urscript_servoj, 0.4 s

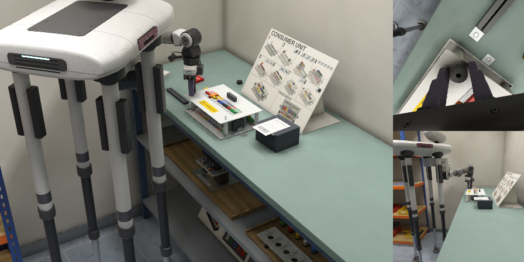R joints -37 89 75 143 78 100 153, 477 -160 91, 0 0 -100, 98 17 0, 31. Torso joints 614. Base. Camera -1425 -893 1077, 81 31 -50, 34 -94 -3
servoj([-0.6381, 1.5569, 1.3131, 2.4967, 1.3694, 1.7381, 2.6645])
rq_move(183)
set_torso([0.614])
set_base([0.000, 0.000, 0.0000])

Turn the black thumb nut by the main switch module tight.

servoj([-0.6594, 1.6375, 1.3411, 2.4962, 1.3436, 1.6551, 1.8645])
